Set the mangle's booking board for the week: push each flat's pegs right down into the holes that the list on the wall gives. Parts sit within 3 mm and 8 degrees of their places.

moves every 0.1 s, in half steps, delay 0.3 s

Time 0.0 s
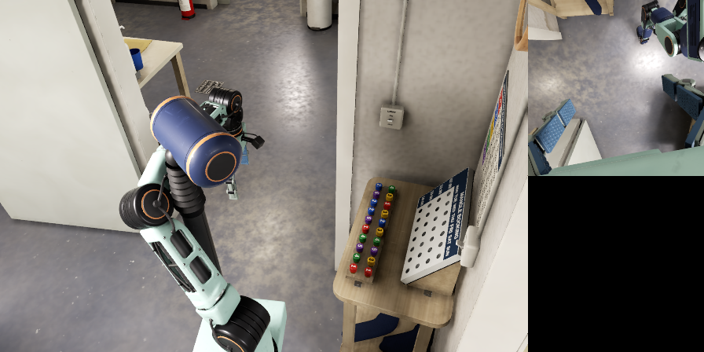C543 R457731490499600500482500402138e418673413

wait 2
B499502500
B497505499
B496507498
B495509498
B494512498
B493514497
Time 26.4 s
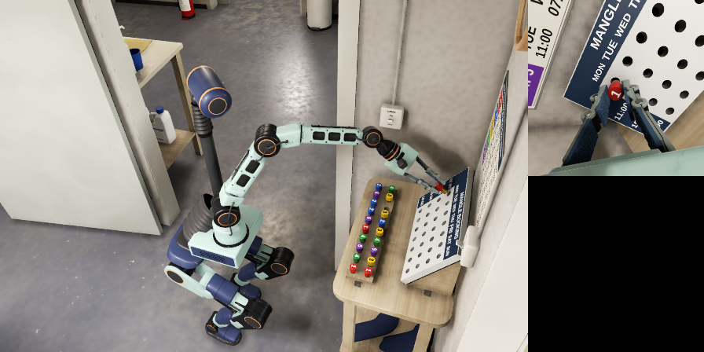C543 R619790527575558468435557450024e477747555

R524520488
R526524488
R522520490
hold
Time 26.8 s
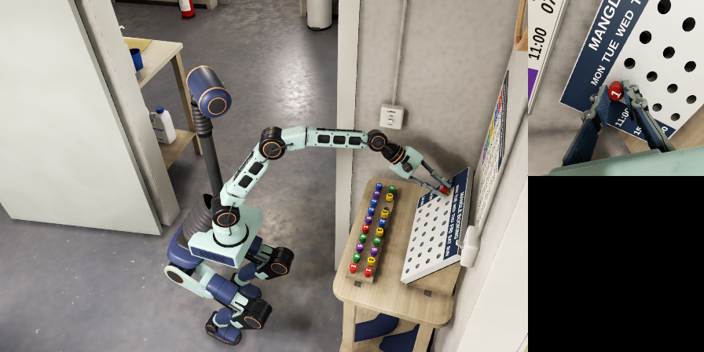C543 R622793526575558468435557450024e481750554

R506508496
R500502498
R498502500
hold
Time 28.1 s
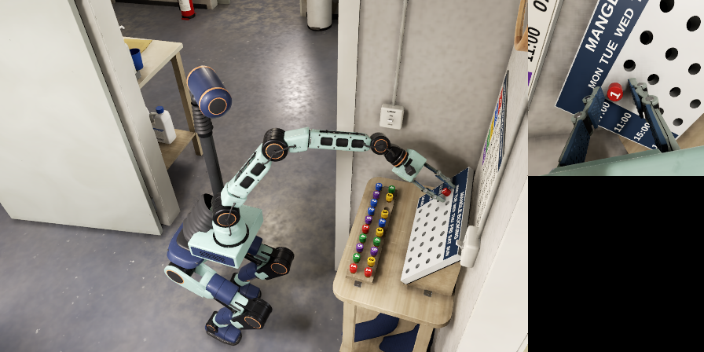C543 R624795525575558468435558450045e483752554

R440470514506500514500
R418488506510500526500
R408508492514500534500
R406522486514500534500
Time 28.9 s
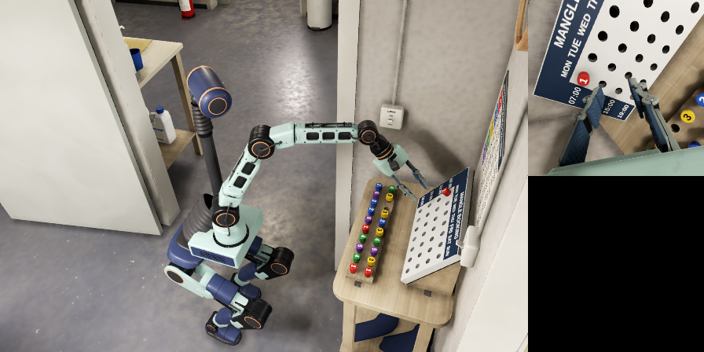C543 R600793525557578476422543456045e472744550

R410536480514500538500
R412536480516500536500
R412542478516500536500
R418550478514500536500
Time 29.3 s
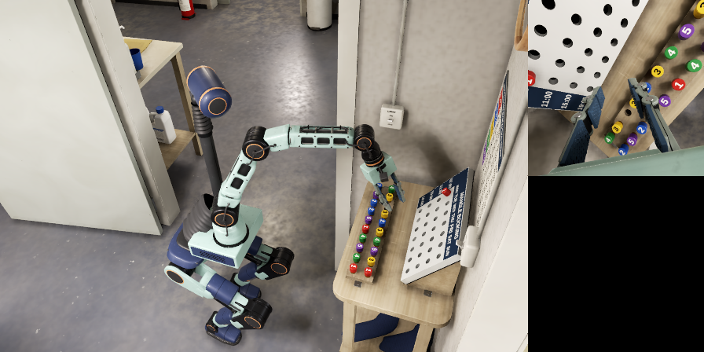C543 R580800521534593485412526460045e469742546

R436556484512500534500
R462558490510500526500
R484546494506500516500
hold
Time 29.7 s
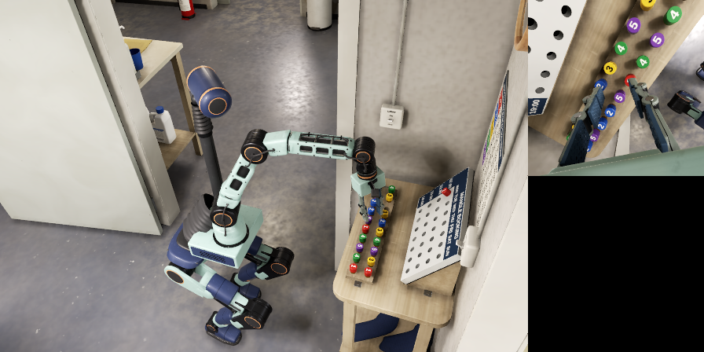C543 R561809517510599496408508461045e468743542

hold
R500500500
hold
R500510500
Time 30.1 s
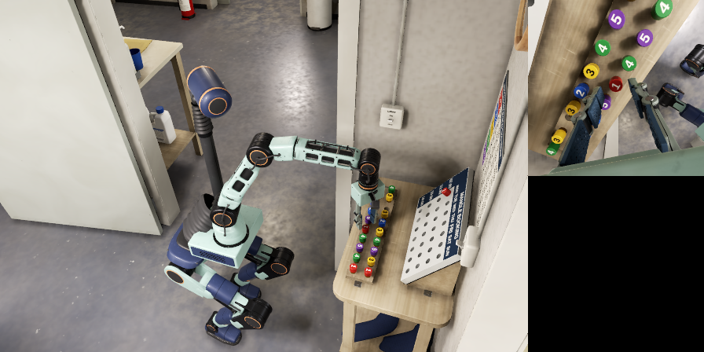C543 R558817516500600500408500461045e472745540

R502528498
R502538498
R500534498
R498520500
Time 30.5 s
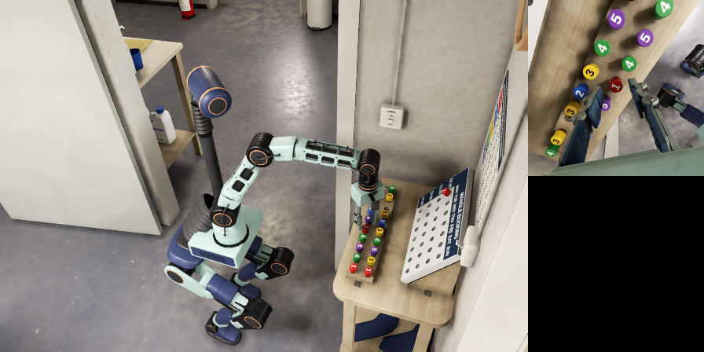C543 R558818516500600500408500462045e473745540

hold
hold
hold
R500500500500500500460
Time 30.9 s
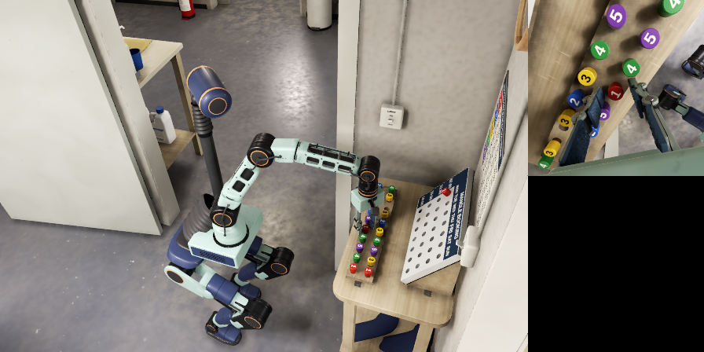C543 R558825515500600500408500462045e473745540

R500500500500500500460
R500500500500500500460
R500500500500500500463
hold
hold
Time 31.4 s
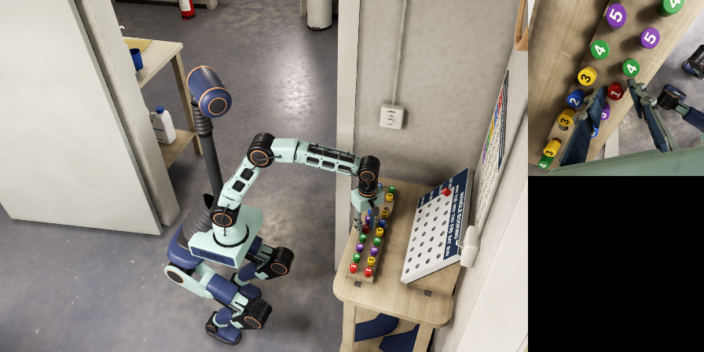C543 R558824516500600500408500462037e473745540

R500484500
R500458500500500498500
R500438502496500490500
R502432502490500476500
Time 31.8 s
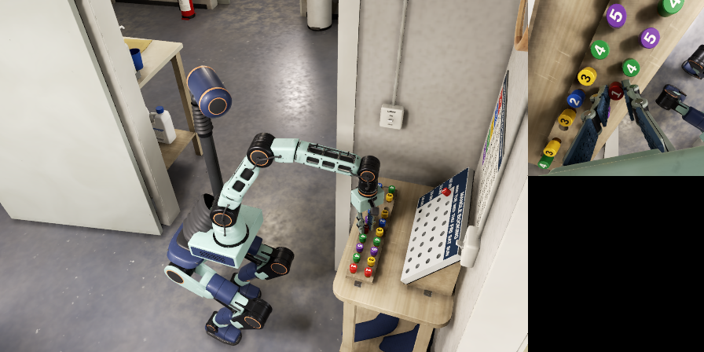C543 R558824516500600500408500462024e473745540

R514440504486500468500
R530450502486500466500
R544466500486500466500
R552476498486500466500
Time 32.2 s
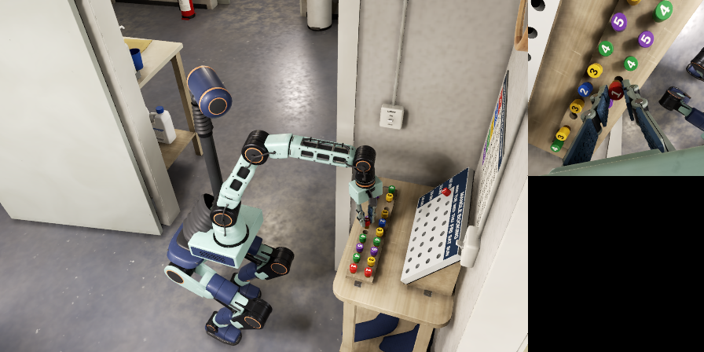C543 R558813516509600496408507461024e466742541

R556482498486500466500
R556486498486500466500
R556486498484500464500
R556490496484500464500
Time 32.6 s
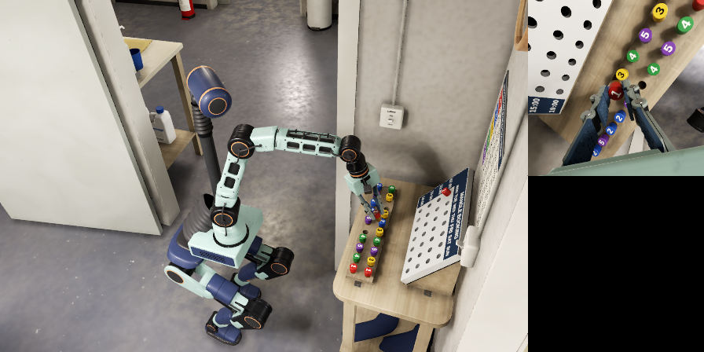C543 R567805516534593486412526459024e457738544

R558494496486500464500
R560500494486500466500
R558510492488500468500
R550522488490500472500
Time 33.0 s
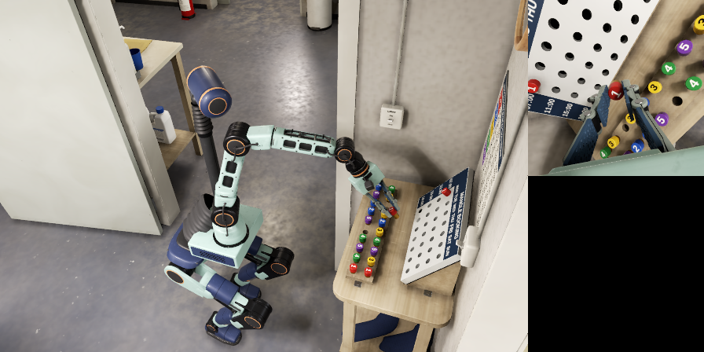C543 R580802515556579476421543455024e453737546

R534522490492500482500
R516512498496500492500
hold
hold
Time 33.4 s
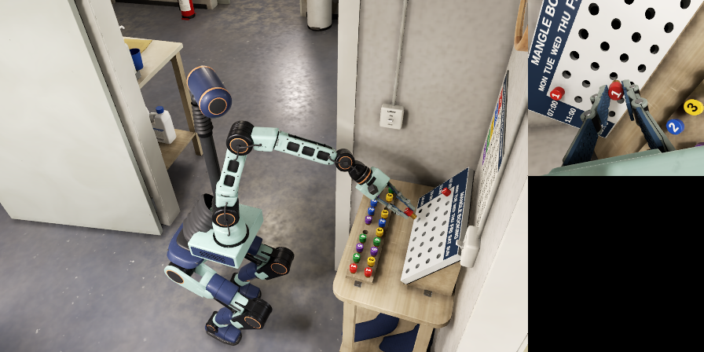C543 R592804513573561469433556451024e456738549

R500502498
hold
hold
R500500498
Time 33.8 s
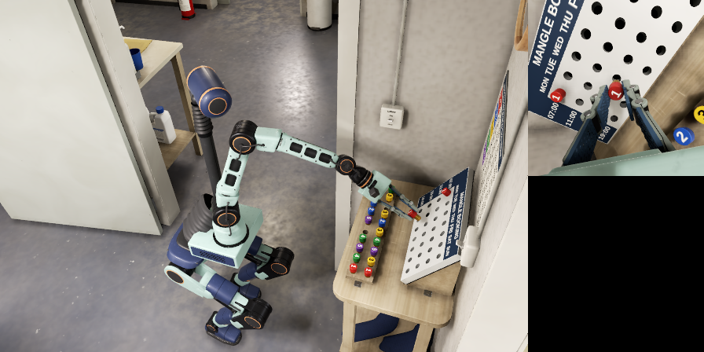C543 R594806513575558468435557450024e458738550

hold
hold
hold
R512512494
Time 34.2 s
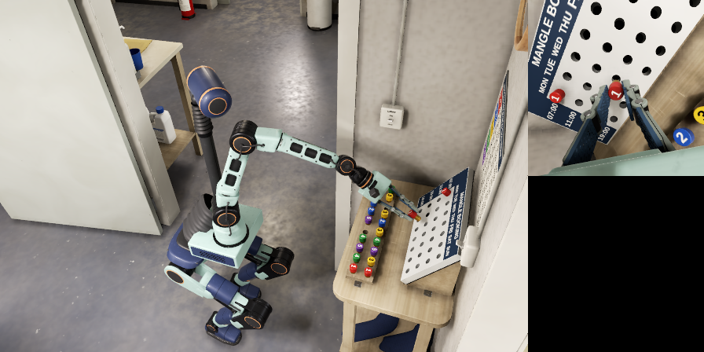C543 R594806512575558468435557450024e458738550

R524520488
R528522486
R524516490
R522518492
R522518490
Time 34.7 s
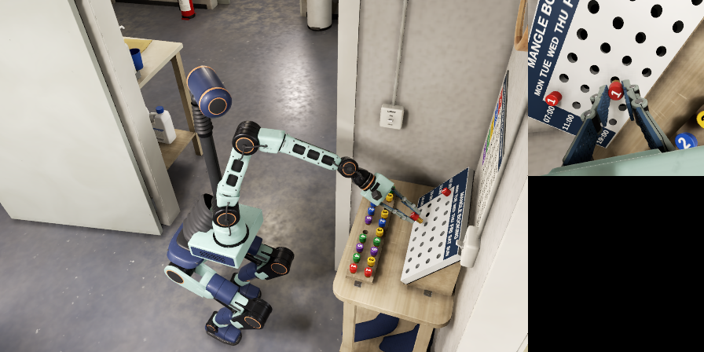C543 R596808511575558468435557450024e461739550

R524522488
R526524488
R522520490
hold
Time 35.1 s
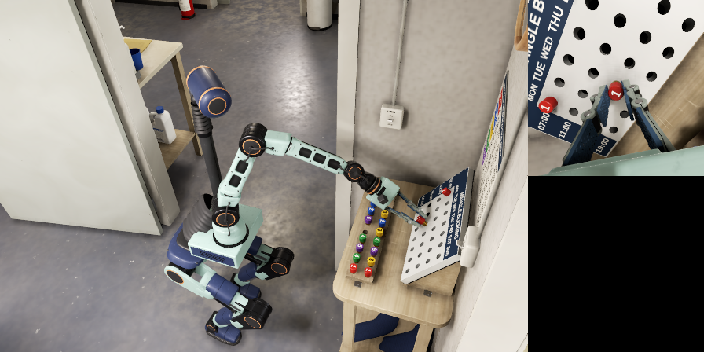C543 R601811509575558468435557450024e467742549

R506508496
R500504500
R498502500
hold
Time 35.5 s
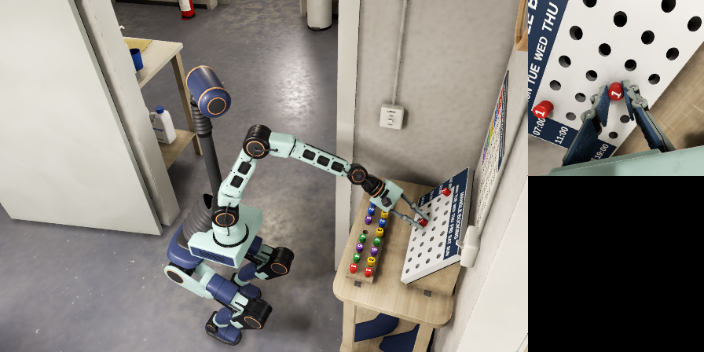C543 R603813508575558468435557450024e470743548

hold
R498502500500500500521
hold
hold
hold
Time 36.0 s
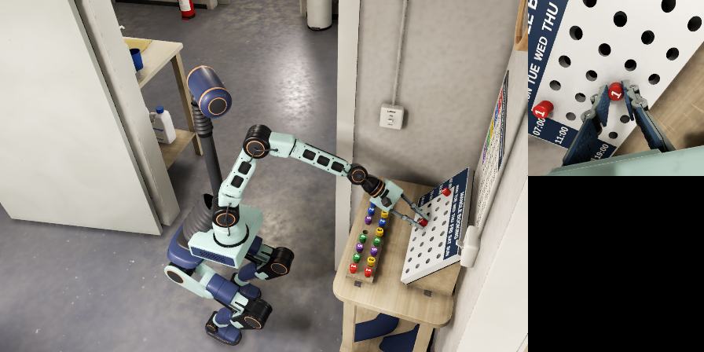C543 R603813508575558468435557450024e469743549

hold
hold
R490490504502500502500
R468474510504500508500
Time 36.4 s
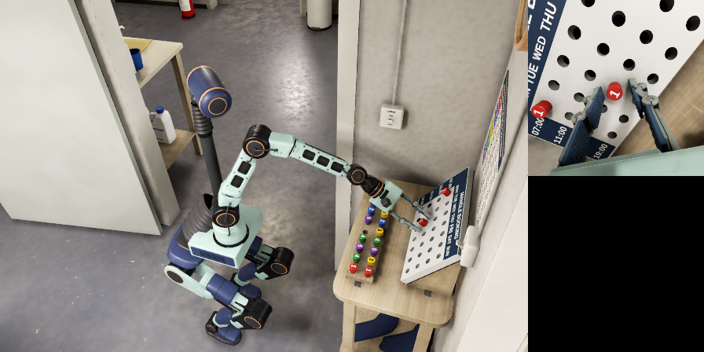C543 R603814508575558468435557450045e469743549

R446466502506500516500
R432472478510500526500
R426484456512500532500
R430494446514500534500
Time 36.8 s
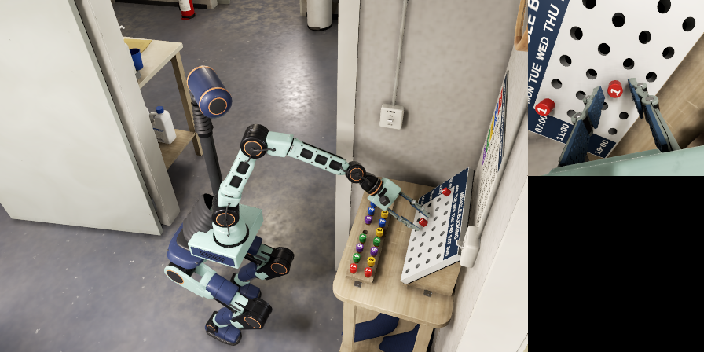C543 R600811509574560469433556451045e466741548

R434502440516500536500
R434506436516500536500
R434506432514500534500
R436506432514500534500
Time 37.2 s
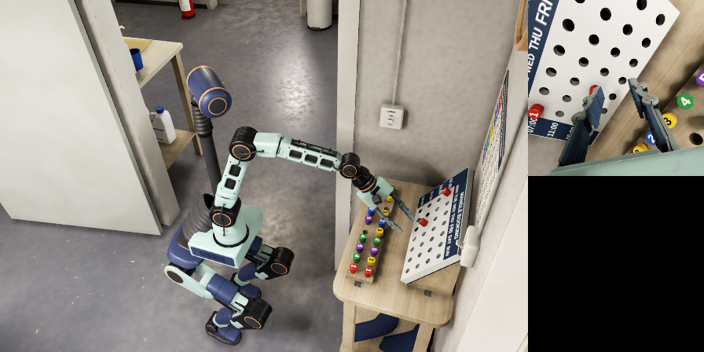C543 R585807502559577475422545455045e459739541

R436508432514500536500
R436508434514500536500
R436514434514500534500
R438524434514500534500
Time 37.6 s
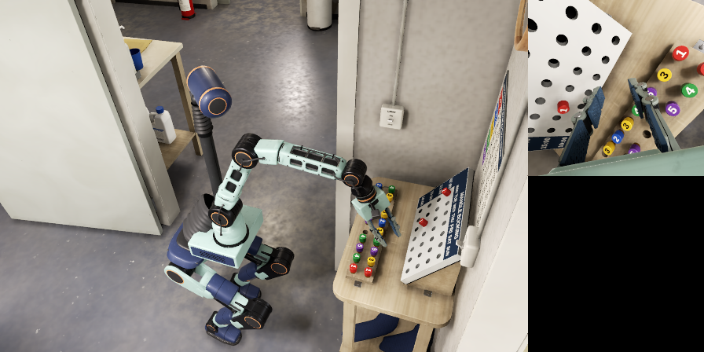C543 R570807488537592484413528459045e463741533

R452534446512500532500
R472544466510500526500
R486540484506500516500
hold
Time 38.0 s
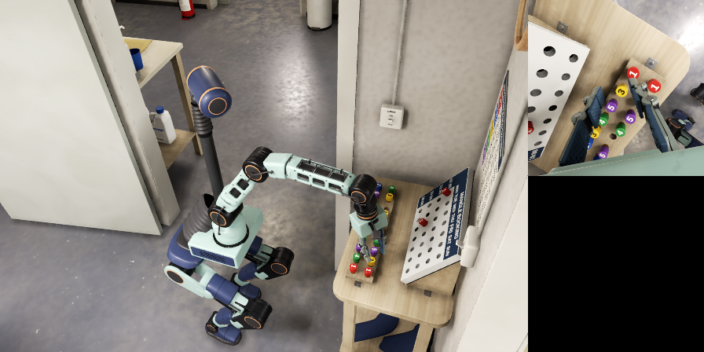C543 R556810474513599495408510461045e472748522

hold
R502500500
hold
R502512502
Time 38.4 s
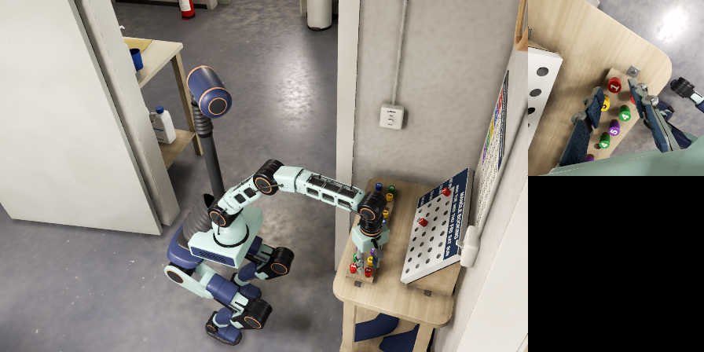C543 R552817469500600501408500461045e478755517

R504530504
R504538504
R502532502
R500520500
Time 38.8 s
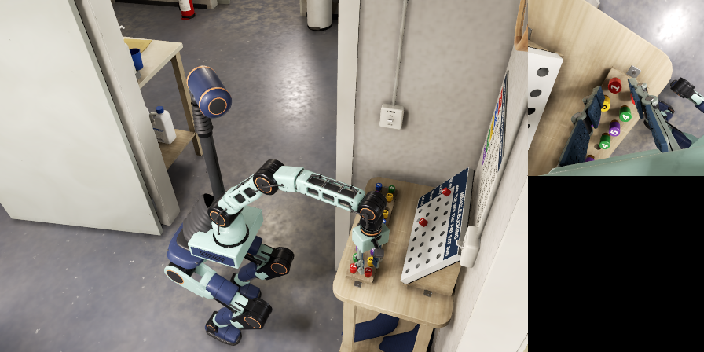C543 R552818469500600500408500461045e478755517

hold
hold
R500500500
hold
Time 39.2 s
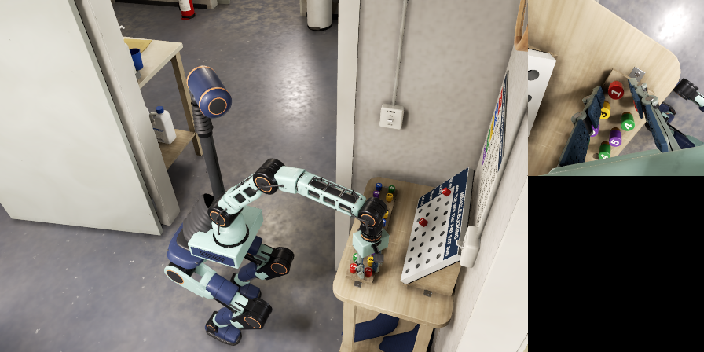C543 R553825470500600500408500461045e478755517

R500500500500500500460
R500500500500500500460
R500500500500500500460
R500500500500500500467
hold
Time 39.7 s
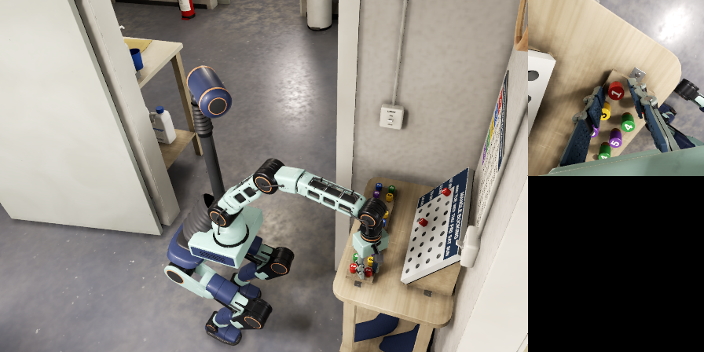C543 R553825470500600500408500461038e478755517

hold
R500484500
R498458500498500498500
R500434504496500488500
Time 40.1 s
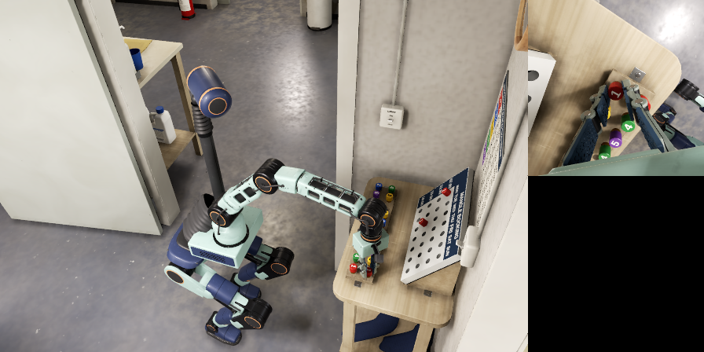C543 R553825470500600500408500461024e478755517

R506424512490500476500
R518428520486500468500
R534442530486500466500
R548456532486500466500
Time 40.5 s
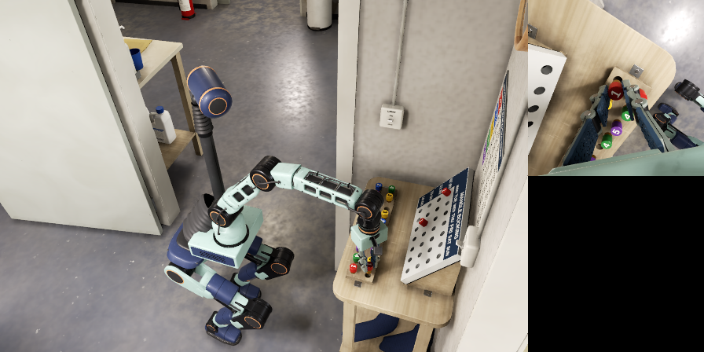C543 R553815470506600498408505461024e476753519

R554462534486500466500
R556468536486500466500
R556470536486500466500
R556472534486500466500
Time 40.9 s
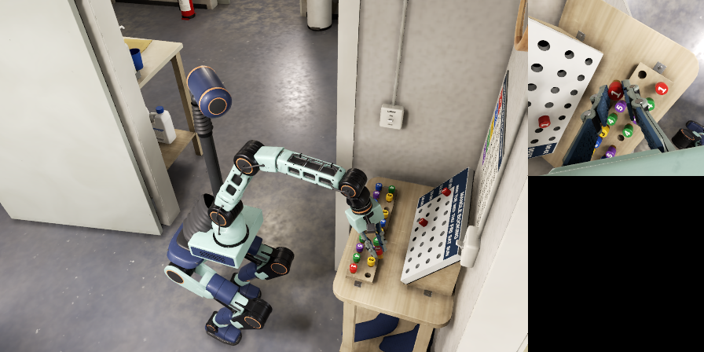C543 R561803476531594487412524460024e464743528

R558472534486500464500
R562476532486500464500
R564484528486500466500
R564498518486500468500
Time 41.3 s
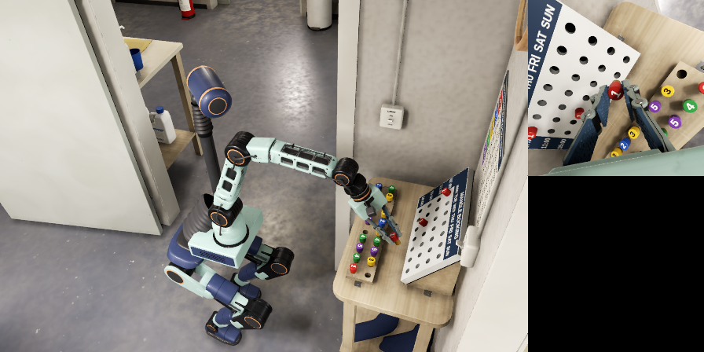C543 R574797484554581477420541456024e456738535

R556512506488500474500
R540516498494500482500
R518508498
hold
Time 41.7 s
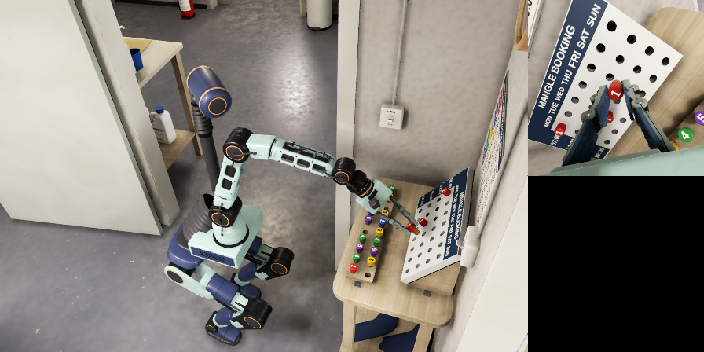C543 R588795489571563469431554451024e455737539

hold
hold
R512512494
R526524490
R528526490
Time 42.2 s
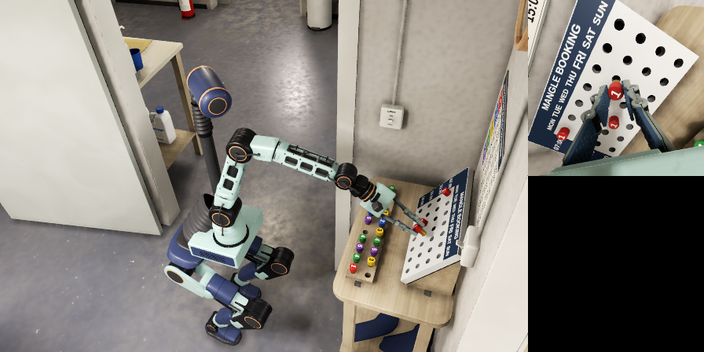C543 R591797489575558469435557450024e457738539

R524518492
R522516492
R522518490
R522522488500500500500
